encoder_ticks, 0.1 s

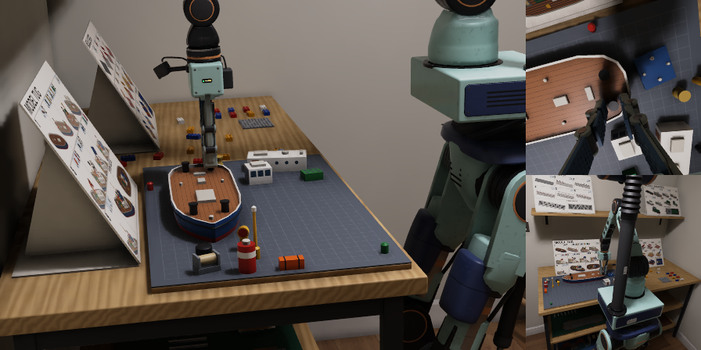R joints 5 41 1 104 -2 35 -2, 521 -32 893, 0 0 -100, -1 -100 0, 23. Torso joints 416. Base. Camera 646 1595 1321, -13 -95 -28, -99 15 -4
2102,2517,2064,3227,2026,2448,2030,23,416,0,0,2048

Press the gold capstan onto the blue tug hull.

2103,2518,2064,3227,2026,2448,2030,29,416,0,0,2048
